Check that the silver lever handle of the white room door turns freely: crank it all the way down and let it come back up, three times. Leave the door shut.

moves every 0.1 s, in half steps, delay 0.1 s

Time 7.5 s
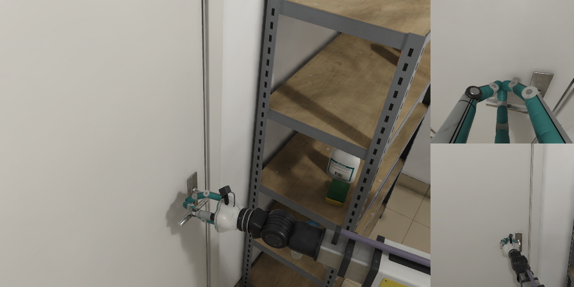C542 R482711426410515541543550576000t500493647i506504647m494504647e559701392

R487538501492500482500
R492544503491500479500
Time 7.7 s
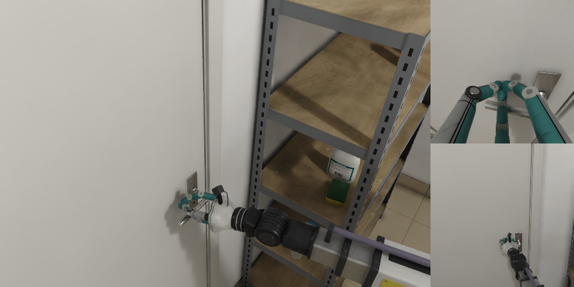C542 R480714426411521541545549574000t500493647i507504647m494504647e556701392

R494546509489500478500
R496542511490502481500
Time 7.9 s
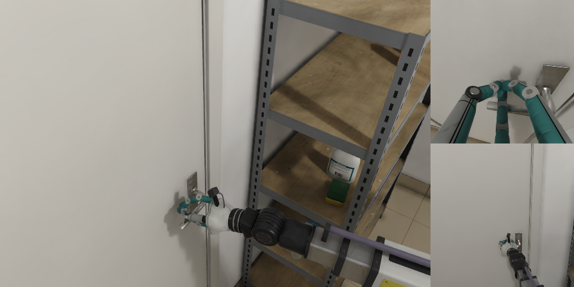C542 R479719427413529540549548573000t500493647i507504647m494503647e555701393

R498526510t500505497
R498510506498500495500i494497497m505498497
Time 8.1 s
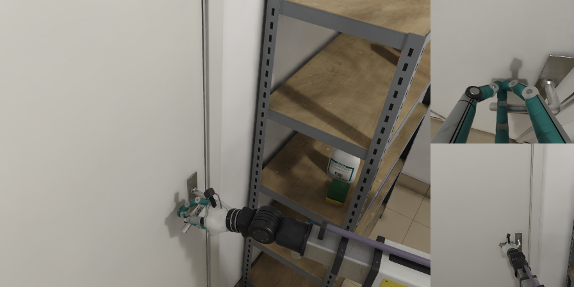C542 R479723428415535539552547571000t500493647i507504647m494503647e553701394

R499502502
hold
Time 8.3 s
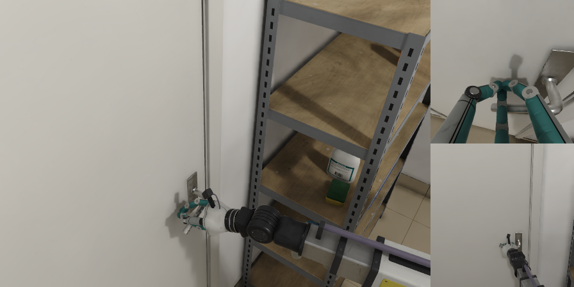C542 R479724428415537539553547571000t500493647i507504647m494503647e553701395

R499500502t500505498
R501504503500500500500t500504498
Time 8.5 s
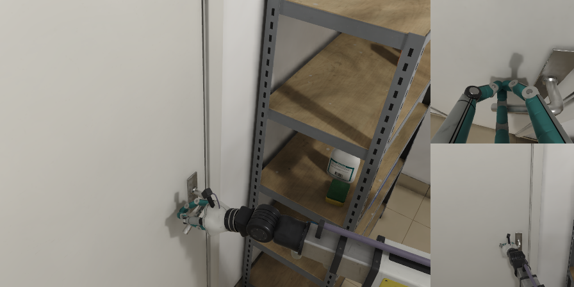C542 R479724428416537539553547571000t500493647i507504647m494503647e553701395

R500508504499500497500
R500510506500500496500
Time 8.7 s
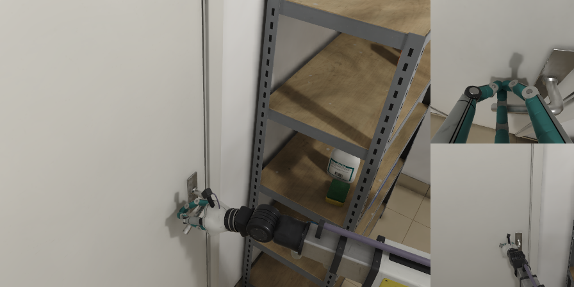C542 R479724428416537539553547571000t500492647i507503647m494503647e553702395

R500508506498500495500
R501508507498502495500
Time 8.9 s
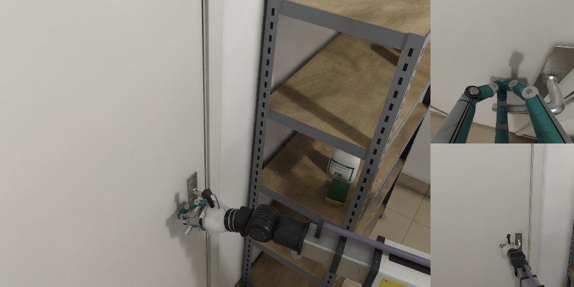C542 R479726429417539539554546570000t500492647i507503647m494503647e553702395

R501508509498502495500m505499497
R501508507498500495500
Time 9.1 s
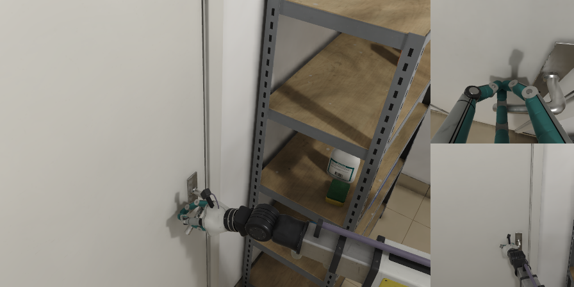C542 R479727429417541539556546569000t500492647i506503647m494503647e552702396

R501508507498500495500
R501508507498500495500t500504497i495497497
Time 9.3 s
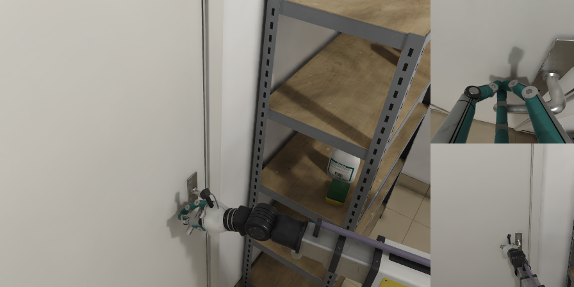C542 R479728430418543538556546569000t500492647i507503647m494502646e552702396

R500500500500500500500m504501498
Rt500505497
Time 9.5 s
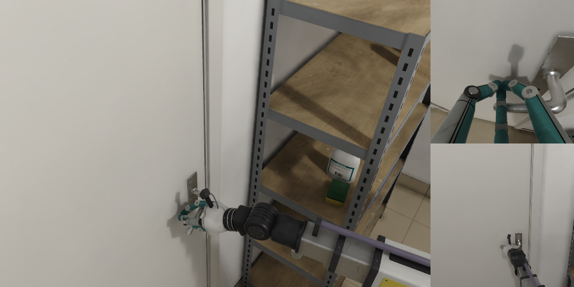C542 R479728430419544538557546568000t500490647i507502647m495500646e552702396

Rm503503498
R499496502
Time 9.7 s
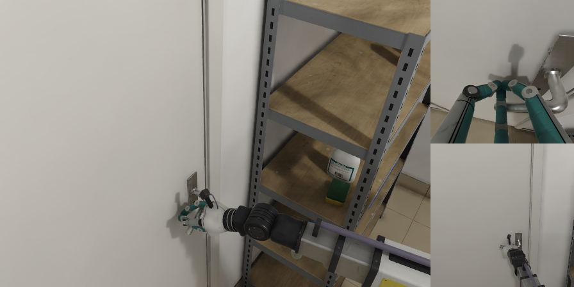C542 R479728429419543539557546568000t500491647i507503647m494501646e552702396

Rt500504497
Rt500504498m504502499
R501496503502498501500
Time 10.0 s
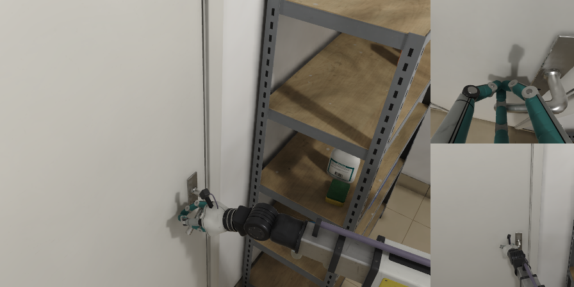C542 R479728429418543539557546568000t500491646i506503647m494501645e552702396

R499490502505498504500
R497480501505498509500
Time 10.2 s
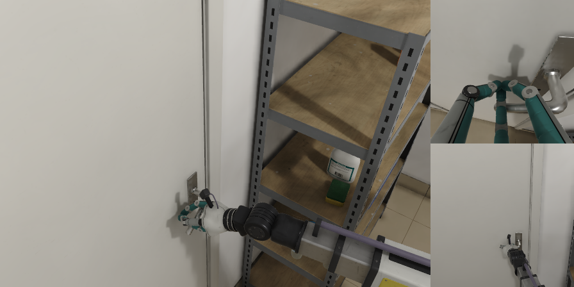C542 R479727429418542539556546569000t500491647i506503647m493501646e552702396

R498468495509496515500m504502498
R497458490510496519500
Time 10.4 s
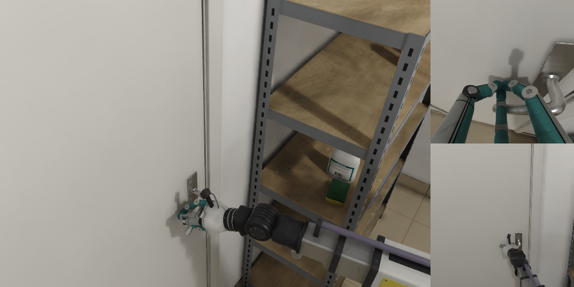C542 R479725429416537539553546571000t500491647i506503647m493502646e553702396

R503452488511498522500t500503498
R506450490512498524500m504502499
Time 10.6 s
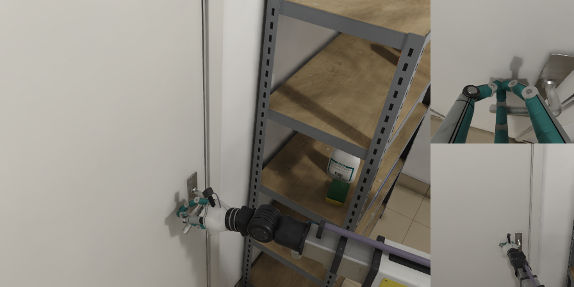C542 R479720428413530539549548573000t500491646i506503647m493502646e555702394

R509452495511500522500t500503498
R507458499510500519500
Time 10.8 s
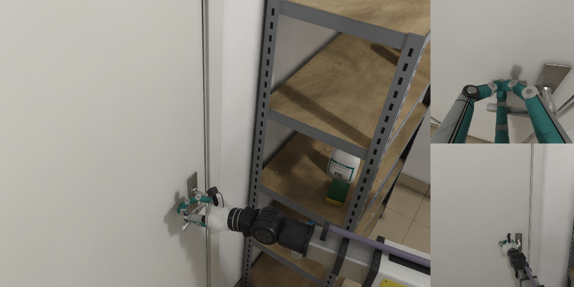C542 R479715427411522540546549575000t500491646i506503647m493503646e557702393

R506466500507500516500
R504476501504500510500
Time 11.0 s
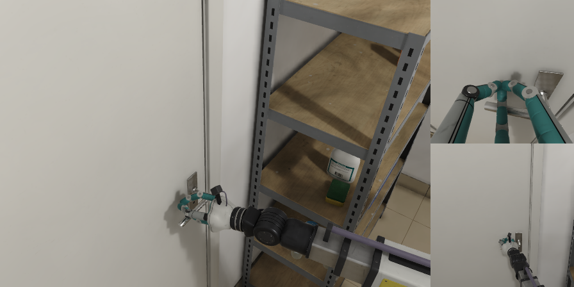C542 R480712427410516540543549576000t500491646i506503647m493504646e558702393

R500494500501500503500
R496514499499500493500
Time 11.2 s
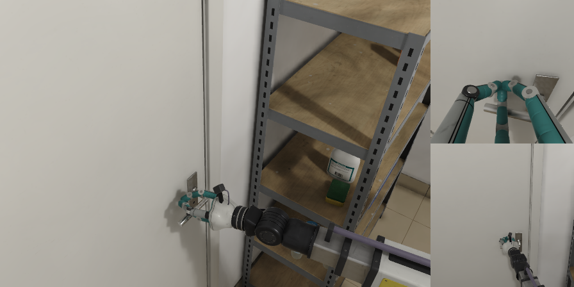C542 R480711427410515541542549576000t500491646i506503647m493504646e558702393

R494532500493500484500
R493544501491500479500
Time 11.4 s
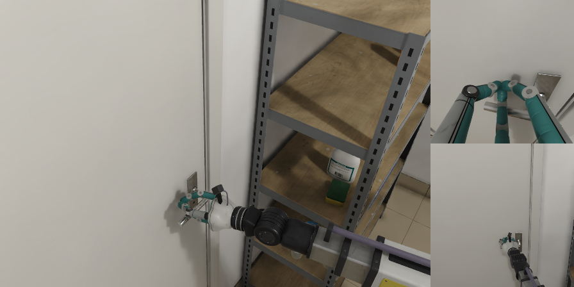C542 R480714427411520540545549575000t500491646i506503647m494503646e557702393

R493552508488500476500
R495552513488502476500t500504499
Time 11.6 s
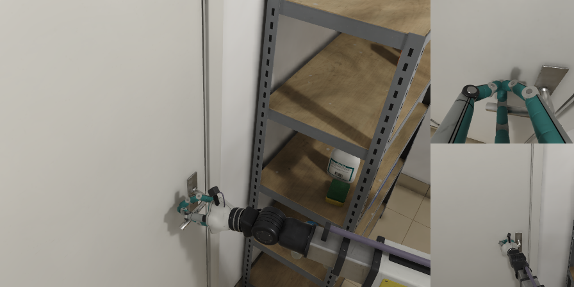C542 R479719428413529539549548573000t500491646i507503647m494503646e555702394

R500546517489502478500
R501538518492502482500
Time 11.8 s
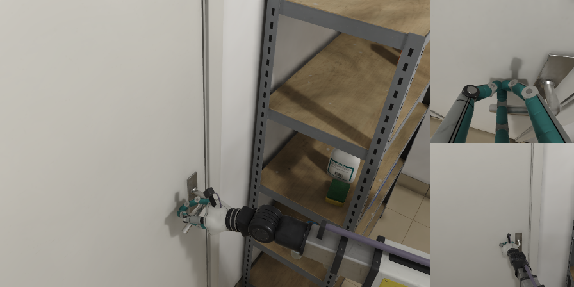C542 R479724429416537539553546571000t500491647i507503647m494503646e553702395

R503526514494502487500
R501516509497502492500
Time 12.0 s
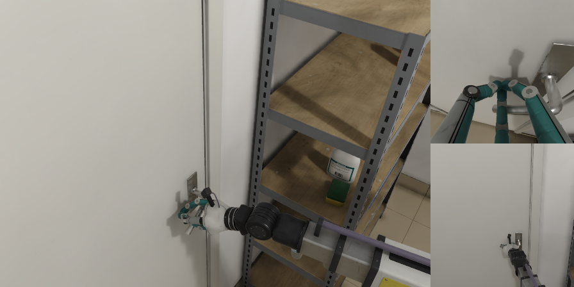C542 R479727430418542539556545570000t500491647i507502647m494501646e552702397

Rt500504498m502503499
R500502504i495499497
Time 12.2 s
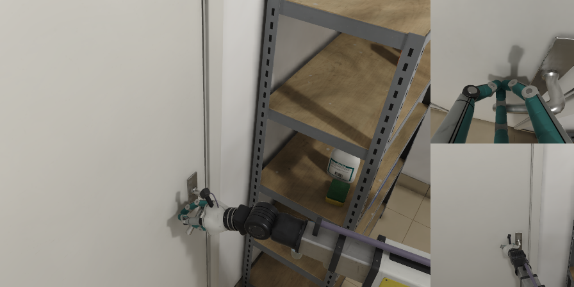C542 R479728430419543539557545569000t500490647i507502647m495500645e552702397

R499492502503498503500t500505497
R496480499507496509500t500504497m501506499
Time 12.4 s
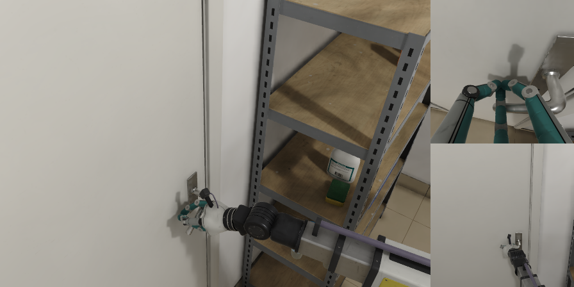C542 R479728430418543539556545569000t500490647i507502646m494500645e552702397

R495466491509496516500i496498498
R497454486511496522500
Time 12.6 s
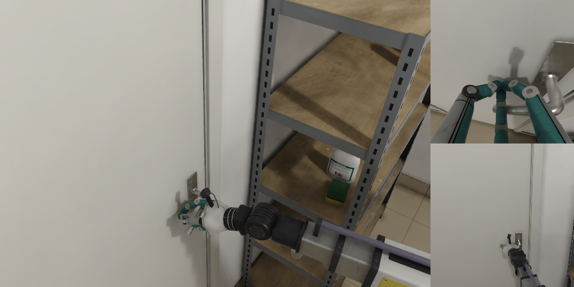C542 R479725429416538539553546571000t500491646i506503646m493502645e553702396

R502450484512498524500
R505448487512498524500t500503499i496498498m503503500
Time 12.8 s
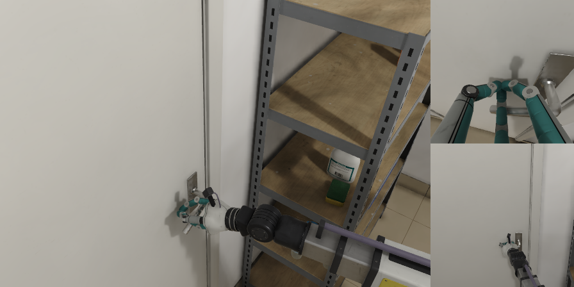C542 R479720428413530539549548573000t500491646i507503646m493503645e555702394

R507452492511498522500
R507458499510500519500
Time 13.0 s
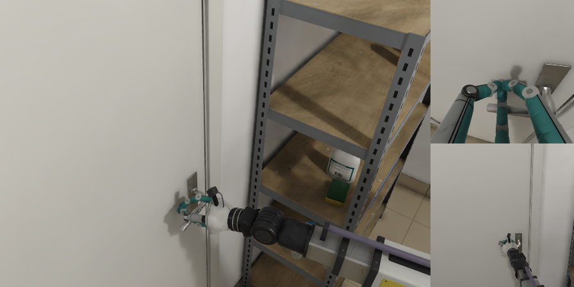C542 R479715427411522540545549575000t500491646i506503646m493504645e557702393

R506466500507500516500
R504476501504500510500
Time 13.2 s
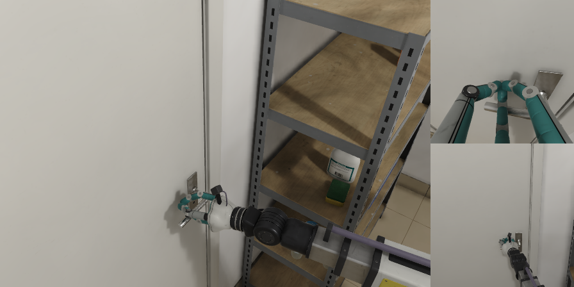C542 R480712427410516541543549576000t500491646i506503646m494505645e558702393

R502494501501500503500t500503499
R496514499498500495500
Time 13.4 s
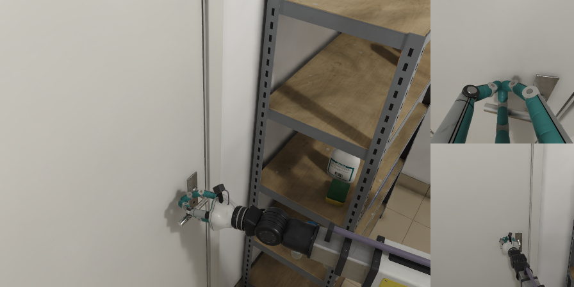C542 R480711427410515541542549576000t500492646i506503646m494505646e558702393

R492532499493500484500t500496500i500500501m496504501
R490544503491500479500t500500501i499499500m499502501
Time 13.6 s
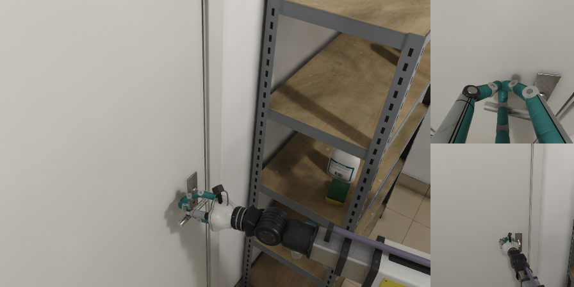C542 R480714427411520540545549575001t500491646i507503647m494505646e557702393

R493552508488500476500m498503501
R497552512488502476500t500502500i498499499
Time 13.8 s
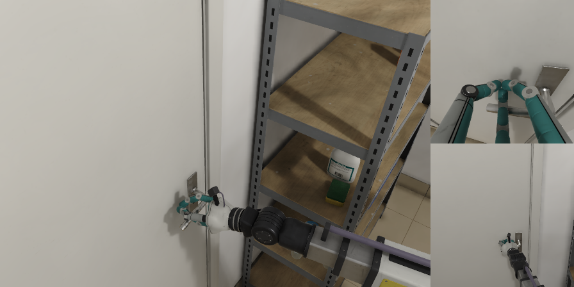C542 R479719427413529539548548573001t500490647i507503647m494505646e555702394

R500546517489502478500t500503499i497499499m499502501
R501538518492502482500
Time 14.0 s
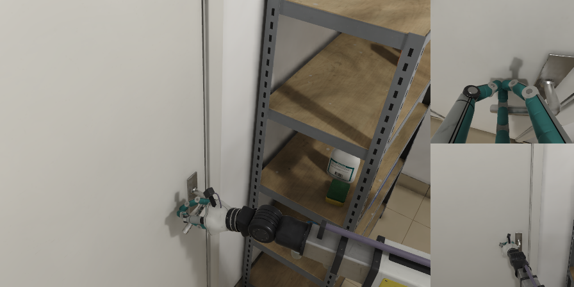C542 R479724429415537539553547571001t500491647i507503647m493505645e553702395

R503526514494502487500
R503516510497502492500
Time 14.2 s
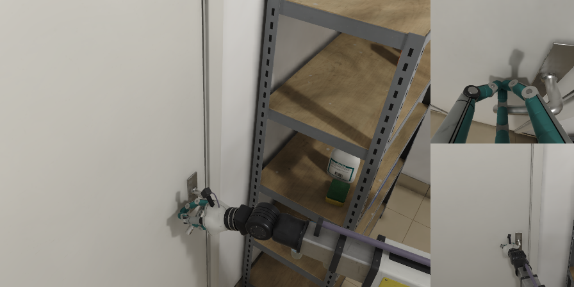C542 R479727430418542538556546570000t500491647i507503648m494502645e552702397

Rm499505502
R500502506t500501498i496499498m497508501
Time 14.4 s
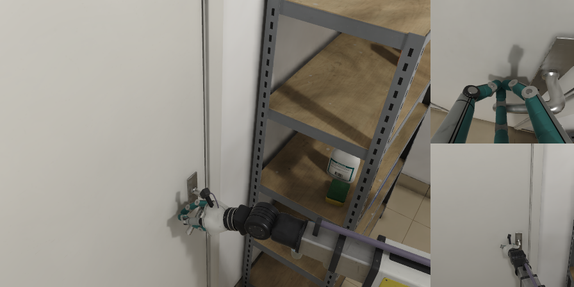C542 R479728430419543538557545569000t500489648i508503648m495499645e552702397

R497492503505498504500t500504497i493497496m499508500
R494480498507496509500t500504497
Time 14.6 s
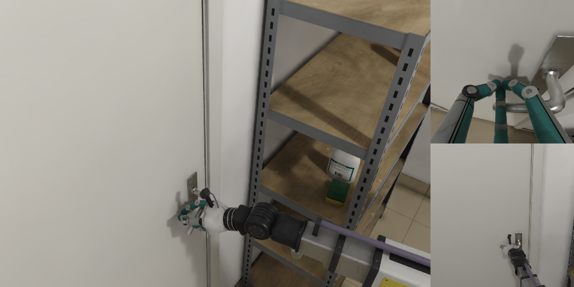C542 R479728430418543539556545569000t500489647i507503647m494500644e552702397

R495466491509496516500i494498497m499508501
R497454486511496522500
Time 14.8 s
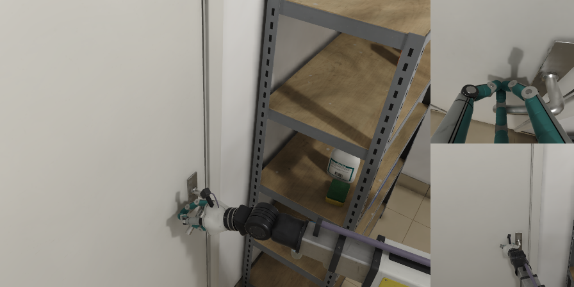C542 R479725429416538539554546571000t500490646i505503647m492503645e553702396

R500448483512498524500
R505448487512498524500
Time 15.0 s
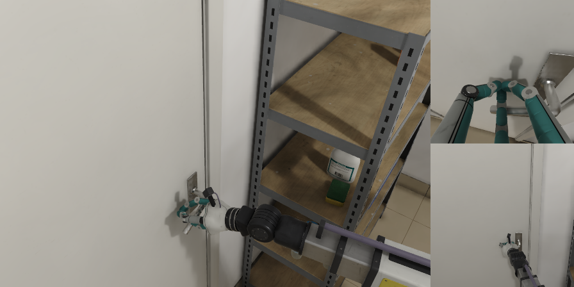C542 R479720428413530540549548573000t500491646i505503647m492504645e555702394

R507452492511498522500
R509458499510500519500
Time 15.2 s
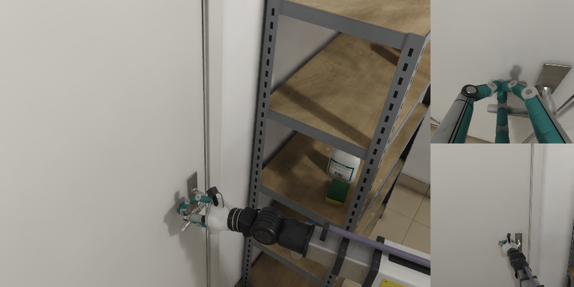C542 R479715427411522540546549575000t500491646i505503647m492505645e557702393

R506466502507500516500m502503500
R504474501506500511500t500503499
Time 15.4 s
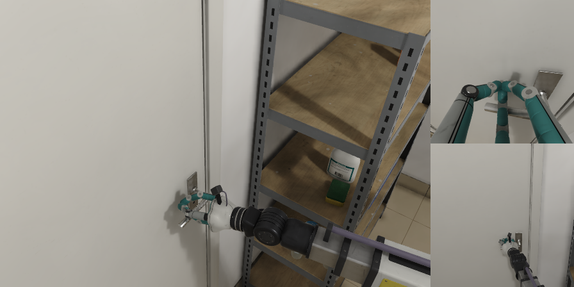C542 R480712427410516541543549576001t500491646i505503647m492506645e558702393

hold
R502494501501500503500
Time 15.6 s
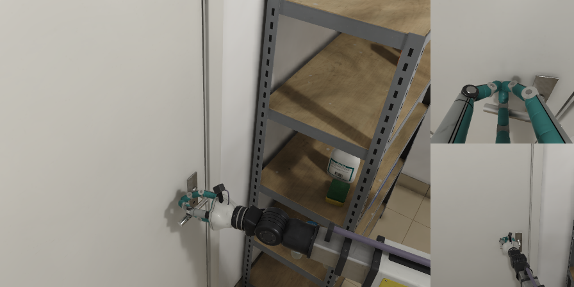C542 R480710427410514541542549576001t500491646i505503647m492508646e558702393

Rt500502499m502500499
R500498500
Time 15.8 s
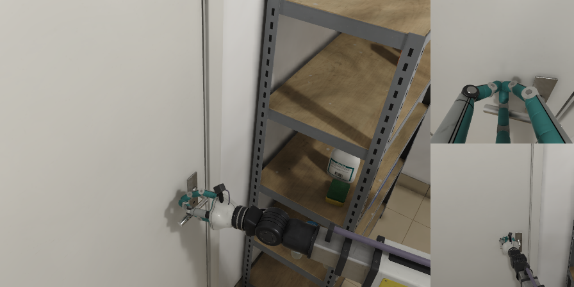C542 R480710428410513541542549576001t500491646i505503647m492508646e558702393

hold
hold
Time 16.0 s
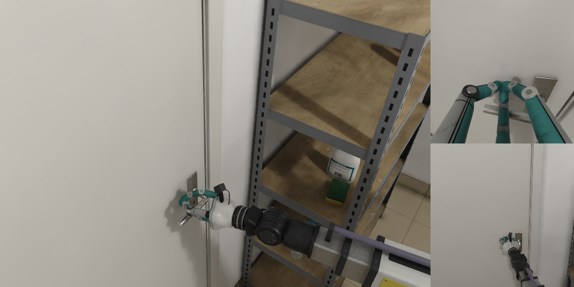C542 R480710427410513541542549576001t500491646i505503647m492508645e558702393

R522498487
R546496476499500502500
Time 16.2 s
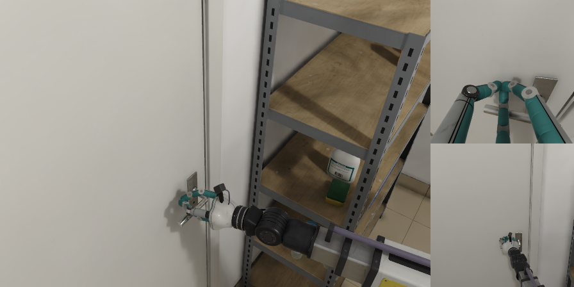C542 R481710427410513541542549576001t500491646i505503647m492508645e560702392

R565494457
R562496443499496502500t500501500m502500500
